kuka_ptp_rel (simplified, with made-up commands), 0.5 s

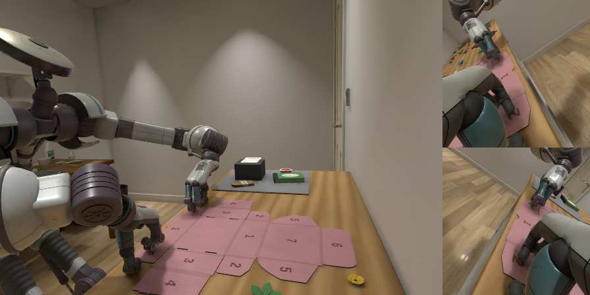R joints 95 62 -68 105 112 -63 -57, 654 -220 1, 1 11 -99, 1 99 11, 21, tips 24 29 133, 25 87 135, 8 54 93. L joints 95 50 -68 108 102 -62 -43, 655 89 1, 0 -11 -99, 1 99 -11, 21, tips 24 -29 133, 25 -87 135, 9 -55 93. Torso joints 364. Base. Camera 1033 -727 351, -32 93 -16, 95 32 -6

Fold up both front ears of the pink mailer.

R: PTP_REL {A1 2.07, A2 -1.56, A3 -2.23, A4 0.71, A5 -2.31, A6 0.45, A7 3.13}
R: GRIP(21.8)
R: SET_thumb({thumb_x 0.5, thumb_y -1.2, thumb_z 0.1})
L: PTP_REL {A1 1.10, A2 -2.05, A3 -1.16, A4 0.08, A5 -2.64, A6 -0.34, A7 3.31}
L: GRIP(21.6)
